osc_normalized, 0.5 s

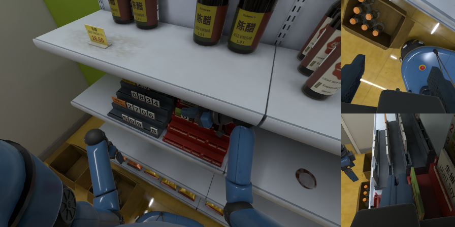R 507 47 1076, 26 86 -43, 96 -27 5, 4. L 349 386 786, 0 -1 -100, 7 -100 1, 94. Base. Head 13 51. Camera 105 17 1556, 62 14 -77, 22 -98 0

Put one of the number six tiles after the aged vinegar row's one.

[-0.048, -0.500, -0.024, -0.054, 0.009, 0.016, 1.00, 0.000, 0.000, 0.000, 0.000, 0.000, 0.000, -1.00, 0.000, 0.000, 0.000, 0.000, 0.000]
